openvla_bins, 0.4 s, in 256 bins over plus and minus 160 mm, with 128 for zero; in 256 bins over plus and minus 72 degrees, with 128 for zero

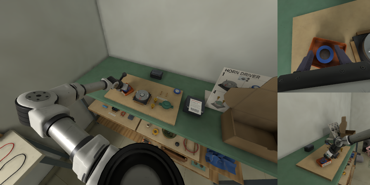R -109 -48 843, 26 6 96, 91 31 -26, 63. Base. Camera 1434, 0 -67 -74

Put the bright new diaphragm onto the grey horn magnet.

171 117 113 124 127 144 165 128 128 128
